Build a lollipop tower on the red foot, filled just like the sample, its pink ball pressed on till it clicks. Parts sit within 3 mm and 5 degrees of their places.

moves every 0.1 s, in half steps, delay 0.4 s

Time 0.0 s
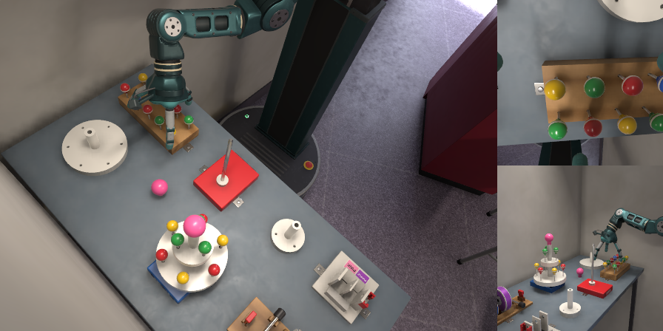C561 R475697387488599500473496596148t500416653i573542653m427542653e534645436

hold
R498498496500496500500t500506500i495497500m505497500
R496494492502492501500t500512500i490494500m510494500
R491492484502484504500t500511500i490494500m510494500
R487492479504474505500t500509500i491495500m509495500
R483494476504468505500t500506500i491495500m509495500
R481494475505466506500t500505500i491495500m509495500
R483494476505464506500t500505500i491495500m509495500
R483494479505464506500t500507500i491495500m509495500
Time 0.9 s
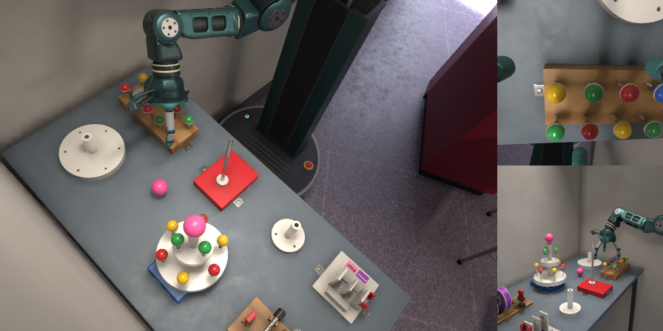C561 R473696384486599501461494592125t500429653i561535653m439535653e531643433

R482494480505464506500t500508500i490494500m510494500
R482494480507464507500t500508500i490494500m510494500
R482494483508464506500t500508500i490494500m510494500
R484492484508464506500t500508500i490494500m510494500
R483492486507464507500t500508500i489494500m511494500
